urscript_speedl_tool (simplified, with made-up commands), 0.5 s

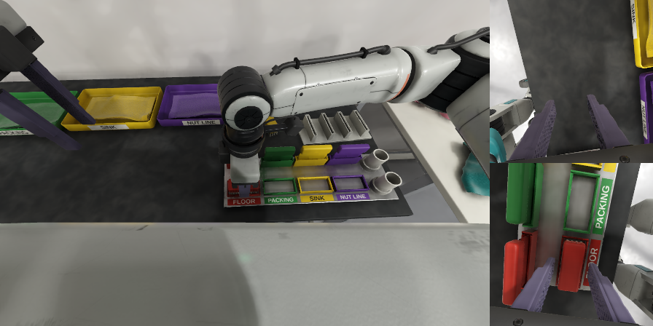R -3 407 179, 0 100 0, 4 0 -100, 52. L -311 243 210, 0 100 0, -1 0 100, 50. Base. Head 0 60. Camera 465, 0 87 50, 100 0 0

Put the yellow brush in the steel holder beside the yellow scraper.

right: speedl(in_tool([0.002, -0.008, -0.161, 0.01, 0.00, 0.04]), a=5)
right: rq_move(151)
left: speedl(in_tool([0.000, 0.000, 0.000, 0.00, 0.00, 0.00]), a=5)
left: rq_move(156)
set_base([0.000, 0.000, 0.000])
set_head([0.00, 0.00])
